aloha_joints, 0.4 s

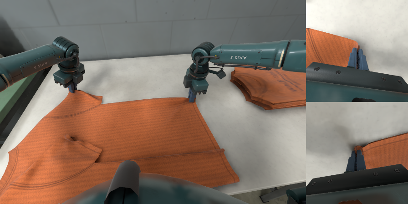R joints 95 41 -111 85 -85 73 -48, 523 -242 824, 1 0 -100, -100 0 -1, 3. L joints 85 25 -93 55 -110 84 -87, 638 266 844, 16 29 -94, 87 -49 -1, 5. Torso joints 330. Base. Head -9 46. Camera 109 -12 1259, 69 -10 -72, -15 -99 0
[1.479, 0.429, -1.623, 0.959, -1.927, 1.469, -1.514, 0.04, 1.655, 0.723, -1.932, 1.484, -1.483, 1.267, -0.834, 0.03, 0.330, 0.000, 0.000, 0.000, -0.150, 0.800]

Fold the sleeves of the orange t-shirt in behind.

[1.564, 0.475, -1.614, 1.091, -1.919, 1.607, -1.372, 0.03, 1.690, 0.752, -1.923, 1.537, -1.487, 1.290, -0.811, 0.00, 0.330, 0.000, 0.000, 0.000, -0.148, 0.802]
